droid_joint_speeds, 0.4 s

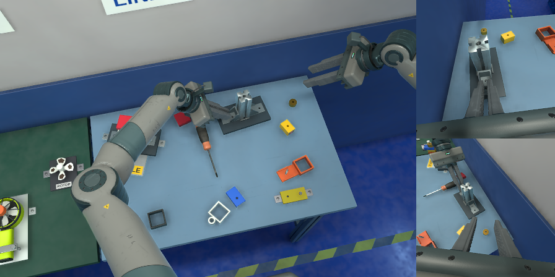R joints 52 40 -41 97 -107 73 -16, 719 -189 198, 37 53 -76, 82 -57 0, 42. L joints 70 27 -88 66 -71 51 -58, 735 60 50, 8 -61 -78, -99 -12 -1, 9. Torso joints 762. Base. Camera 154 213 1123, 43 -7 -90, -22 -98 -3

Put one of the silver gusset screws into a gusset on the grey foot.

[0.00, 0.00, 0.00, 0.00, 0.00, 0.00, 0.00, 0.67, -0.02, -0.02, 0.00, -0.03, 0.00, -0.01, -0.02, 1.00, 0.000, 0.000, 0.000, 0.000]
